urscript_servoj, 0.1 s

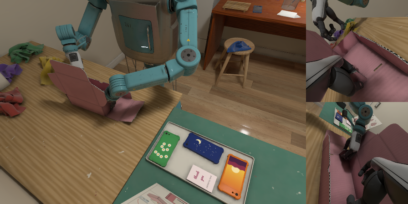R joints 40 21 -28 117 40 -92 -4, 487 -106 107, 7 -4 -100, 66 75 1, 36, tips 15 11 112, 15 82 113, 6 43 74. L joints 71 29 -76 79 92 -57 -46, 521 62 18, 1 -1 -100, -7 100 -1, 0, tips 16 -43 122, 22 -54 124, 5 -56 123. Torso joints 270. Base. Camera 879 545 664, -56 -36 -75, -48 87 -6
servoj([0.7062, 0.3706, -0.4881, 2.0475, 0.7062, -1.6125, -0.0781]) # right
rq_move(158) # right
set_thumb([0.015, 0.011, 0.112]) # right
set_index([0.015, 0.082, 0.113]) # right
set_middle([0.006, 0.043, 0.074]) # right
servoj([1.2470, 0.4975, -1.3329, 1.3839, 1.6081, -0.9875, -0.8010]) # left
rq_move(255) # left
set_thumb([0.016, -0.043, 0.122]) # left
set_index([0.022, -0.054, 0.124]) # left
set_middle([0.005, -0.056, 0.123]) # left
set_torso([0.270])
set_base([0.000, 0.000, 0.0000])

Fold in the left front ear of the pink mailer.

servoj([0.7449, 0.3814, -0.4966, 1.9853, 0.8218, -1.5877, -0.2247]) # right
set_thumb([0.014, 0.012, 0.112]) # right
set_index([0.015, 0.083, 0.113]) # right
set_middle([0.007, 0.043, 0.074]) # right
servoj([1.2417, 0.4930, -1.3366, 1.3715, 1.6094, -0.9891, -0.8109]) # left
set_thumb([0.020, -0.063, 0.112]) # left
set_index([0.020, -0.036, 0.115]) # left
set_middle([0.005, -0.052, 0.122]) # left
set_base([0.000, 0.000, -0.0001])
